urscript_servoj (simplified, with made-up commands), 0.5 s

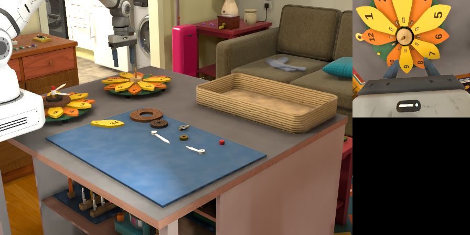R joints -14 54 73 -1 53 115, 709 156 107, 1 -1 -100, -98 19 -1, 66. Torso joints 546. Base. Camera -577 -1378 625, 67 65 -36, 69 -73 -2
servoj([-0.2387, 0.9405, 1.2705, -0.0099, 0.9197, 2.0091])
rq_move(102)
set_torso([0.546])
set_base([0.000, 0.000, 0.0000])

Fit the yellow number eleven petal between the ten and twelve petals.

servoj([-0.1445, 0.7104, 1.6847, -0.0136, 0.7439, 1.7205])
